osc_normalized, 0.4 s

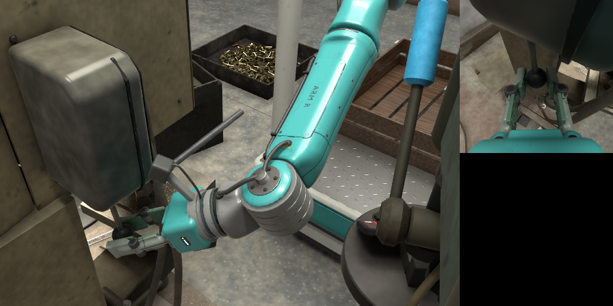R 1002 -49 610, 49 -76 -43, -83 -56 4, 29. Camera 1237 354 1116, -59 -51 -63, -65 76 -1

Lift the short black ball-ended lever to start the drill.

[-0.139, -0.003, 0.041, -0.208, 0.372, 0.043, 1.00]
